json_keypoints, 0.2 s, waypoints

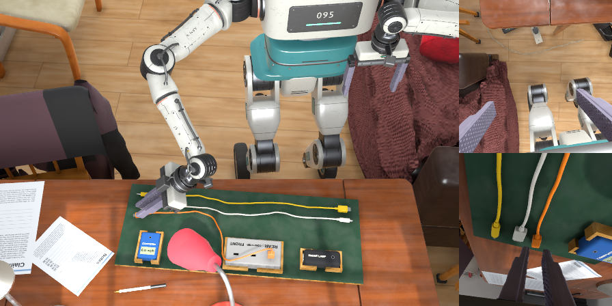R 527 -556 797, 4 -71 -71, 100 5 1, 21. L 300 120 986, 0 0 -100, 0 -100 0, 128. Base. Camera 1251 -366 2113, -56 5 -83, 9 100 0
{"right": {"points": [522.0, -470.8, 882.3, 506.4, -556.6, 797.4, 546.9, -554.6, 797.6]}, "left": {"points": [300.0, 120.0, 1106.2, 300.0, 46.0, 986.3, 299.9, 194.0, 986.2]}, "base": [0.0, 0.0, 0.000]}

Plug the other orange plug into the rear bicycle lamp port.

{"right": {"points": [522.8, -486.8, 866.0, 506.4, -572.3, 781.1, 546.9, -570.8, 781.4]}, "left": {"points": [300.5, 119.9, 1106.1, 300.5, 45.9, 986.1, 300.4, 193.9, 986.1]}, "base": [-0.2, 0.0, 0.000]}
